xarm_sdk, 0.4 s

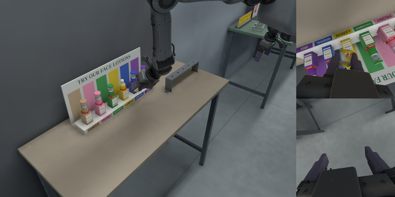R 299 -237 933, 19 -6 -98, 25 -96 11, 94. L 267 596 945, 51 40 -76, -11 91 40, 29. Base. Camera -647 919 1611, 73 -31 -60, -39 -92 0
right.set_servo_cartesian([299.2, -237.3, 933.0, 173.7, -9.7, 15.9])
right.set_gripper_position(850)
left.set_servo_cartesian([267.0, 595.9, 944.6, 152.6, 30.6, 172.3])
left.set_gripper_position(263)
base.move(0.0, 0.0, 0.0)

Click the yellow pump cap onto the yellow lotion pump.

right.set_servo_cartesian([299.3, -237.5, 933.0, 173.7, -9.7, 15.9])
left.set_servo_cartesian([312.7, 630.4, 982.7, 168.3, 61.7, 194.9])
left.set_gripper_position(176)
base.move(-0.1, 0.2, 0.0)
